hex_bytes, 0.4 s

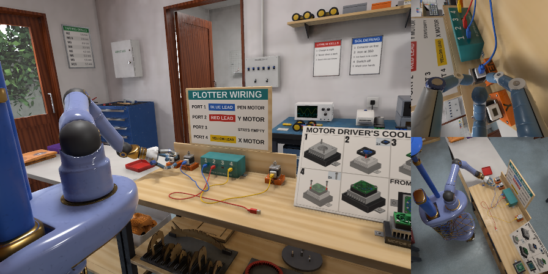R -179 418 1256, 92 33 23, -40 76 51, 27, tips 0 -22 140, 20 11 147, 18 -10 95. Base. Camera 485, -1 24 97, 100 6 0

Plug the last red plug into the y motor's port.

7AA7D677B836AC0972CE9800800800800800800800800800800800800
